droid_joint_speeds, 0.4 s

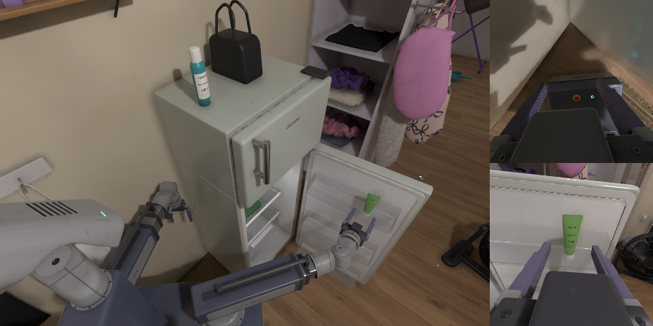R joints 75 5 7 69 -37 -73, 330 -720 866, 74 -64 -22, -65 -76 0, 65. L joints -14 30 30 0 -90 14, 495 56 679, 0 0 -100, 0 -100 0, 80. Torso joints 428. Camera -216 -291 1739, 71 1 -70, -4 -100 -6

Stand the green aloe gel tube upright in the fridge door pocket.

done
